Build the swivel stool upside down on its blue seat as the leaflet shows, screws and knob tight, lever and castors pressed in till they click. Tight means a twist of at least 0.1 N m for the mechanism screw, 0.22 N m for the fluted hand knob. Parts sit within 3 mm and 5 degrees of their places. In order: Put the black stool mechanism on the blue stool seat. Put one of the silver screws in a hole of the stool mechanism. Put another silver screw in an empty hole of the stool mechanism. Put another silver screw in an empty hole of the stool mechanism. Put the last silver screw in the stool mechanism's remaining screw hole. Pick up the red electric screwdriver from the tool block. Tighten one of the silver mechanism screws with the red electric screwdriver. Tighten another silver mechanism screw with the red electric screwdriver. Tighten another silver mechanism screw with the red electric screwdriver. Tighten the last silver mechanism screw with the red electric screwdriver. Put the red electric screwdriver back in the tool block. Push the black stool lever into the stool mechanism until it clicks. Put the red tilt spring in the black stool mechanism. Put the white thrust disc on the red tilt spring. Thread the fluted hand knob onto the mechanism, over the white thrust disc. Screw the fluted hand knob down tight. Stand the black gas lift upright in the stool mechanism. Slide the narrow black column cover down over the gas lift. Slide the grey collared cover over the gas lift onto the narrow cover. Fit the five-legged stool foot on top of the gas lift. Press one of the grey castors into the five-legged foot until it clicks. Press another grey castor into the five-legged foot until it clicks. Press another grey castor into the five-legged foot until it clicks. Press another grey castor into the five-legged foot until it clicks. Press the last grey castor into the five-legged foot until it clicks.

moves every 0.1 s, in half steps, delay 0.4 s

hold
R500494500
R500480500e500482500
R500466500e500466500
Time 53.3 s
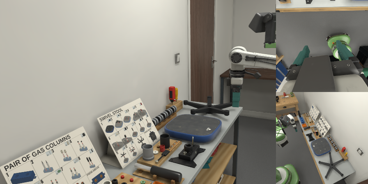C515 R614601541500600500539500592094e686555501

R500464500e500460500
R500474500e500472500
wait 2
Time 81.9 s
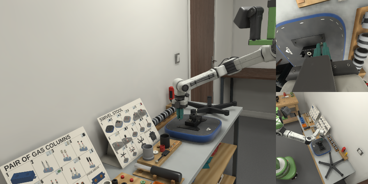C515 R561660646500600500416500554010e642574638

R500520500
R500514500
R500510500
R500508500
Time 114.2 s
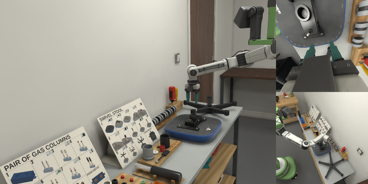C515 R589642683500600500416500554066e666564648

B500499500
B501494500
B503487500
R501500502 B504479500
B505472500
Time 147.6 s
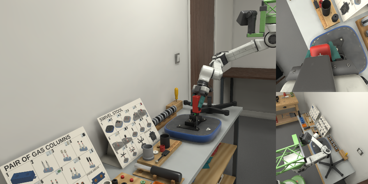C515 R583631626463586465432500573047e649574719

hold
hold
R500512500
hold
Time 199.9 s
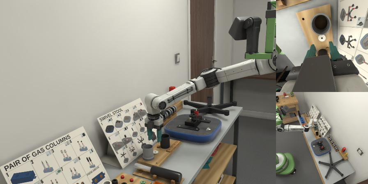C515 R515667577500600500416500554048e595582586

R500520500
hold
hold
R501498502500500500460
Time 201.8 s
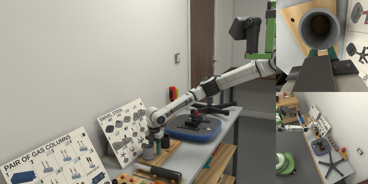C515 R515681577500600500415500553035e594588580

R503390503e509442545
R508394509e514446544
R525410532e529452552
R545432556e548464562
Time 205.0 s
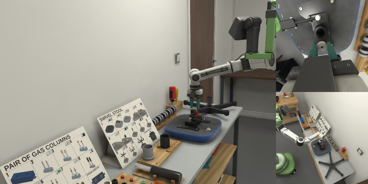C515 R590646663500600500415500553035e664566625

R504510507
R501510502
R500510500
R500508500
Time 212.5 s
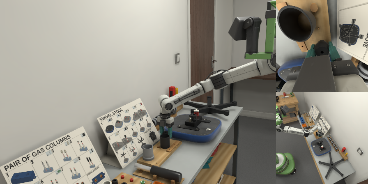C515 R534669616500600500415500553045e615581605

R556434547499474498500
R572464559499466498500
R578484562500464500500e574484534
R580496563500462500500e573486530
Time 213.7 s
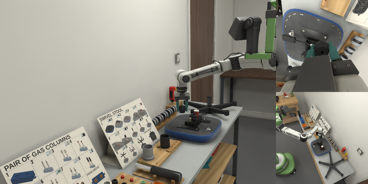C515 R568642643500600500400500500045e652563625

R589520545500486500500e567506498
R558514524500494500500e541502499
R522504507e517502498
hold
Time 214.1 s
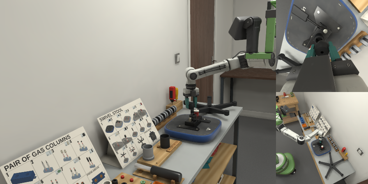C515 R586642657500600500403500474045e665562626

hold
R499500498
hold
hold
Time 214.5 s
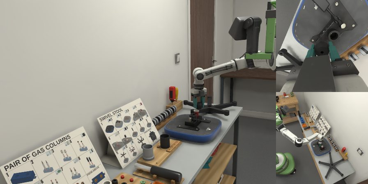C515 R596644661500600500405500470045e671562625

R499500498
hold
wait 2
R495500515
R491500529
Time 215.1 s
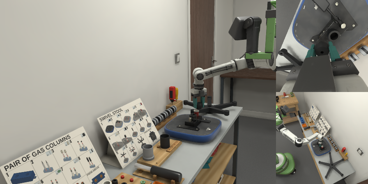C515 R596645661500600500405500470045e671563625

R488502535
R491502532
R494506521
R498508510
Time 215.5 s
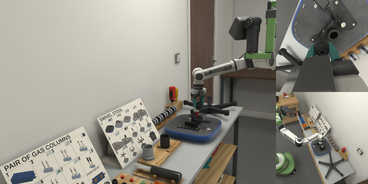C515 R595645664500600499405500470045e668563625

R498508501
R500508500
R500508500
R500512500
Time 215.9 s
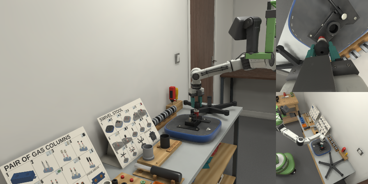C515 R593646668500600500405500470045e664564625

hold
hold
R502504499
R502498499
R500496500
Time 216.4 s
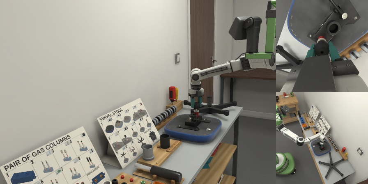C515 R593647668500600500405500470045e664565625

R498496501
R498502501
R500506500
R500508500e497498500
R500512500
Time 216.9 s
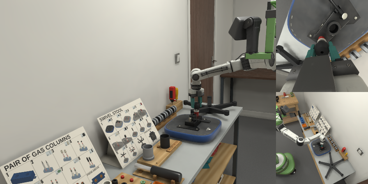C515 R593646669500600500405500470045e664565625

hold
hold
R499504498
R500498497
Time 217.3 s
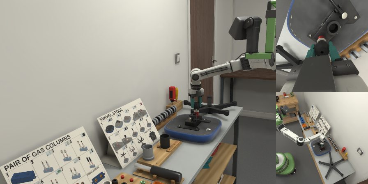C515 R593647669500600500405500470045e663564625

R500496497
hold
R502502499
R502506499
R500508500
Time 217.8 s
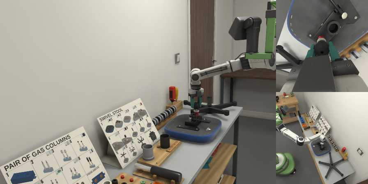C515 R593647668500600500405500470045e664564625

R500512500
hold
hold
R500504500
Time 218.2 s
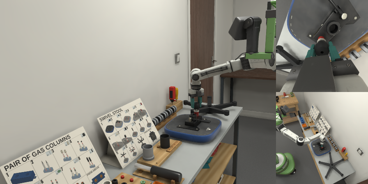C515 R593647668500600500405500470045e664564625

R502498499
R502496499
R502496499
R502502499
R502506499
R500508500
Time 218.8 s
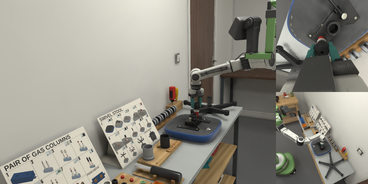C515 R593647668500600500405500470045e664564625

R500512500
hold
hold
R500504500
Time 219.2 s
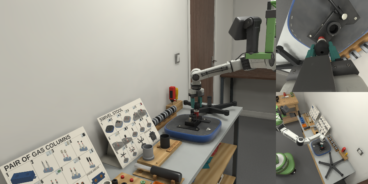C515 R593647668500600500405500470045e664565625

R500498500
R503496500
hold
R501502502
R500506500
R500508500
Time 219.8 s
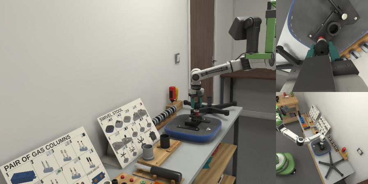C515 R593646668500600500405500470045e664565625

R500512500
hold
hold
R500504500
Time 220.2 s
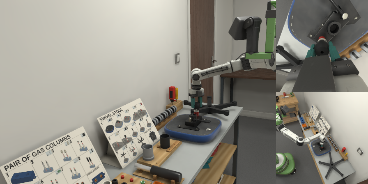C515 R593647668500600500405500470045e664565625

R500498500
R500496500e503492500
Re497490503
R498502501
R498506501
R500508500
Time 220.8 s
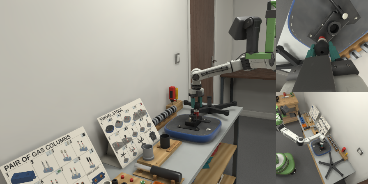C515 R593647668500600500405500470045e664564625

R502510499
R502512499
hold
hold
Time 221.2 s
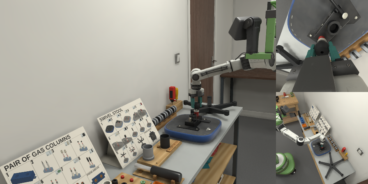C515 R593647669500600500405500470045e664564625

R502504499
R502498499
R500496500
R498496501
R498502501
R500506500
R500508500
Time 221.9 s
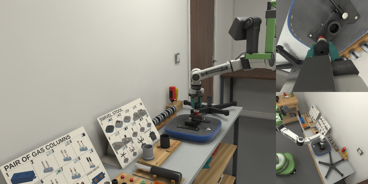C515 R593646669500600500405500470045e664564625

R499508498
hold
hold
hold
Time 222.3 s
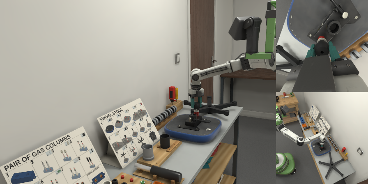C515 R593648669500600500405500470045e663565625

R502504499
R502508499500506500500
R500508500500542500500
R499502498500584500500e497506500
R499502498500604500500
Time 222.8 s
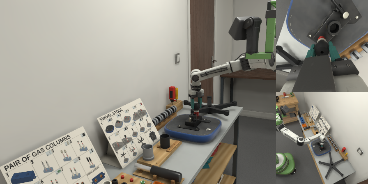C515 R593648669500600500405500470045e663565625

R499502498500608500500
R499502498500610500500e499510498
R497502497500610500500
R496502498500608500500e500508497
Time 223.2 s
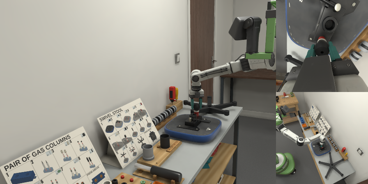C515 R593649669500600500402500518045e664567625

R496502498500608500500
R496502498500608500500e496512498
R494502500500610500500
R494502500500610500500e497508497
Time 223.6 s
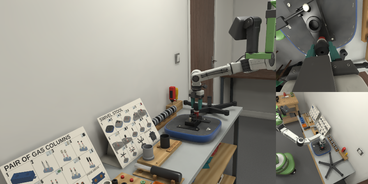C515 R594649669500600500444500583045e664569624

R496502501500608500500
R496502501500608500500
R494502502500608500500e496514495
R494502502500610500500
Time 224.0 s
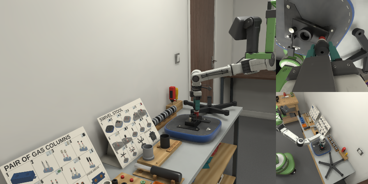C515 R594649669500600500519500598045e665571624

R494502502500610500500
R495502504500608500500e496514495
R495502504500608500500
R497502503500610500500
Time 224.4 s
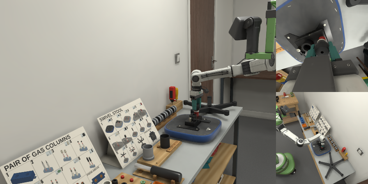C515 R594649668500600500583500556045e665574623

R498502504500610500500e495516494
R498502504500610500500
R498502504500608500500e495516494
R500502503500608500500
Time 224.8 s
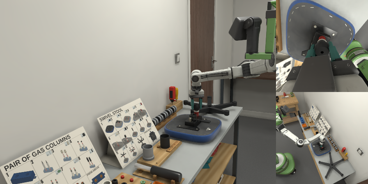C515 R593649668500600500598500482045e665578622

R500502503500602500500e495518494
R500502503500566500500
R501502502500526500500
R501502502500506500500
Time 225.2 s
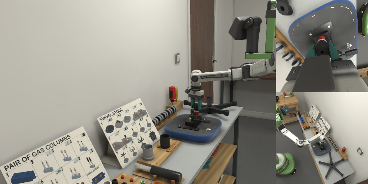C515 R593649668500600500557500418045e664581621

hold
hold
R501502502500500500511
hold
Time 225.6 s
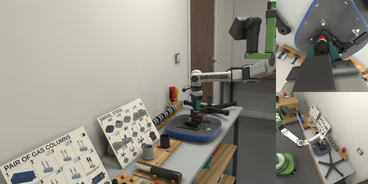C515 R593649669500600500531500405045e664583620

hold
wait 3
R500498500500476500500
R500498500500434500500
R500498500500402500500e502478509
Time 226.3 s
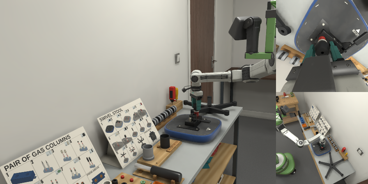C515 R593649669500600500531500405056e664583620

R500500500500392500500
R500498500500390500500
R500500500500390500500e502478506
R500498500500390500500
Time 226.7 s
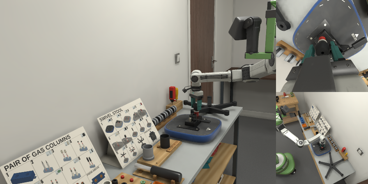C515 R593649669500600500558500419056e664581621

R501498502500390500500
R500500500500390500500e501484504
R500500500500390500500
R502498499500390500500e500482506
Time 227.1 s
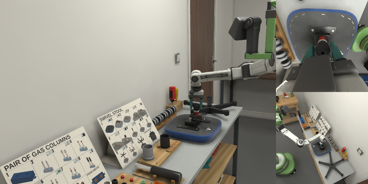C515 R593649669500600500600500495056e664576622

R500498500500388500500
R500498500500388500500e498484504
R500500497500390500500
R500498500500390500500e500486503
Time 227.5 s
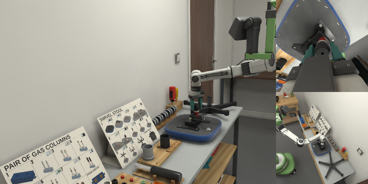C515 R593650669500600500579500561056e664573623

R500500500500390500500
R500500500500390500500e497486503
R503500500500390500500
R501498502500390500500
